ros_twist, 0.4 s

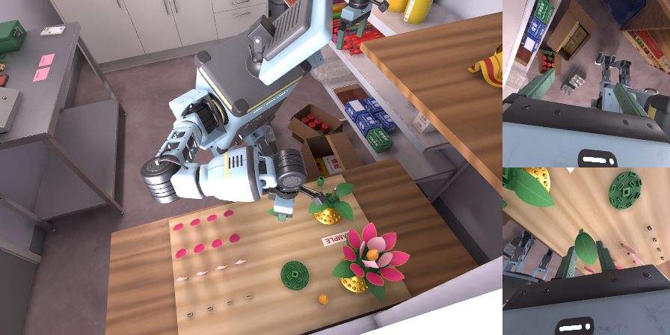R 494 -258 182, -3 -4 -100, 60 -80 1, 37. L 213 362 341, 0 0 -100, 0 -100 0, 110. Base. Camera 737 -523 890, -49 34 -81, 65 76 -7

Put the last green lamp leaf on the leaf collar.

right_twist: {linear: {x: -0.011, y: 0.283, z: -0.012}, angular: {x: -0.02, y: 0.03, z: -1.38}}
right_gripper: {position: 0.035}
left_twist: {linear: {x: 0.000, y: 0.000, z: 0.000}, angular: {x: 0.00, y: 0.00, z: 0.00}}
left_gripper: {position: 0.110}
cmd_vel: {linear: {x: 0.000, y: 0.000}, angular: {z: 0.000}}
